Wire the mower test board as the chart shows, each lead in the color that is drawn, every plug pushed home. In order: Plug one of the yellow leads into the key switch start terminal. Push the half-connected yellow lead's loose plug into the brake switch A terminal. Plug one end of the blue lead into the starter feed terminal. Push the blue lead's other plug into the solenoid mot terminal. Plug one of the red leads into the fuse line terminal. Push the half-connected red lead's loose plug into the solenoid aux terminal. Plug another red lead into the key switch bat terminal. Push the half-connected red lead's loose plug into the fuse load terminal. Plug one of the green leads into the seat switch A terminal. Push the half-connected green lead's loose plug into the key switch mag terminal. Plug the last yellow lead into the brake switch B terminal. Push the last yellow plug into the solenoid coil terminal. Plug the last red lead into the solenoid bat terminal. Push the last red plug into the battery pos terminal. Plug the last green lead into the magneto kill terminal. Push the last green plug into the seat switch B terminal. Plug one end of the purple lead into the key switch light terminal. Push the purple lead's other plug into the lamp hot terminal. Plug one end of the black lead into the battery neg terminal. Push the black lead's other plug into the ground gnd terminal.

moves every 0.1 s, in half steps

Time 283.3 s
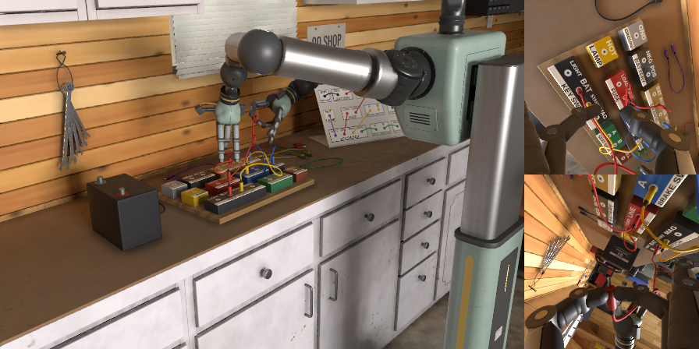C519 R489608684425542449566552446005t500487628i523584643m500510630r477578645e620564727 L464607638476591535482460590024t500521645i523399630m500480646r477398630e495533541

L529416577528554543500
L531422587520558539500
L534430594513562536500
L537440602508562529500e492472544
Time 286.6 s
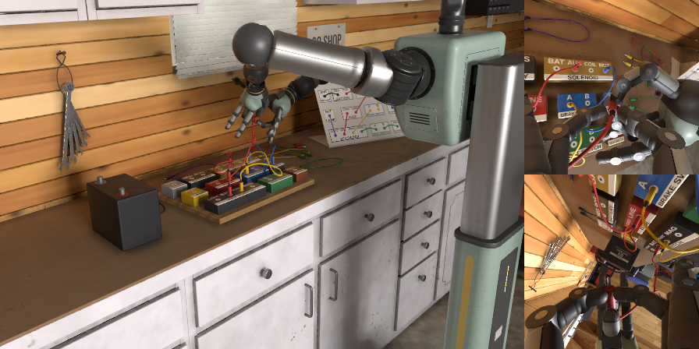C519 R489608684425542449566552446005t500486629i523584643m500509629r477578645e620564727 L489601682497574567575457551011t500516644i523400632m500487645r477402633e492531559

Lt500477489i500505504m500533481r500504503
Li500506505m500529483r500507505
Lt500478489i500506505m500529483r500506505
Li500506504r500507505
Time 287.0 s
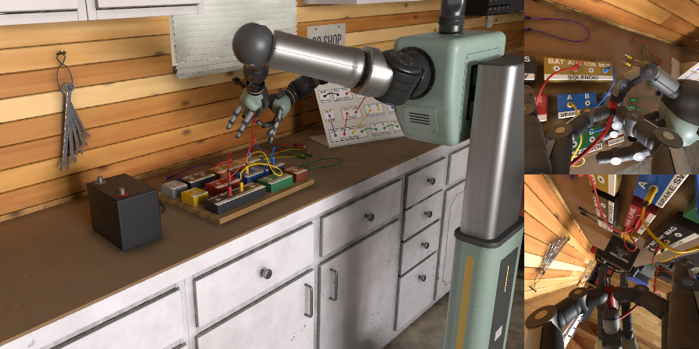C519 R489608684425542449566552446005t500486629i523584643m500509629r477578645e620564727 L489601682497574567575458551005t500513644i523406637m500491644r477406637e492531559

Lr500507504
Lr500505503
Lr500505503
Li500497498r500506503
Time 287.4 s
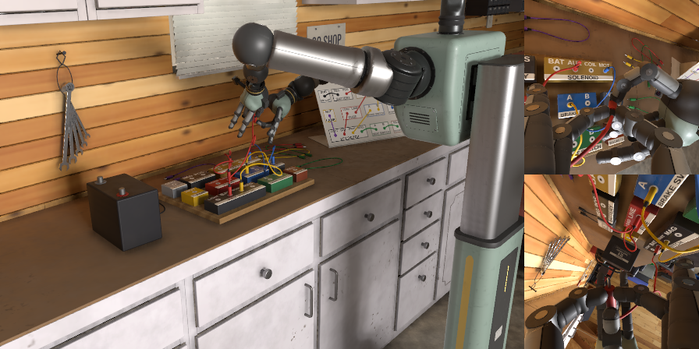C519 R489608684425542449566552446005t500486629i523584643m500509629r477578645e620564727 L489601682497574567575458551005t500513644i523415643m500491644r477413641e492531559

L504498500
hold
Lr500504502
hold
